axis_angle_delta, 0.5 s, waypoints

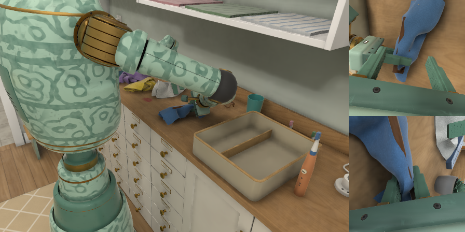R 506 -30 37, 17 76 -63, 14 61 78, 20. L 472 26 111, -14 -60 -78, 18 76 -62, 70. Base. Camera -200 -851 600, 52 70 -49, 81 -58 3

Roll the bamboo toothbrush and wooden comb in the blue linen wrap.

right position: 0.2 0.1 0.6; rotation: -0.98 0.18 0.11 4.2; gripper: 1.5
left rotation: 0.13 0.06 -0.99 0.1
base: 0.0 0.0 0.0
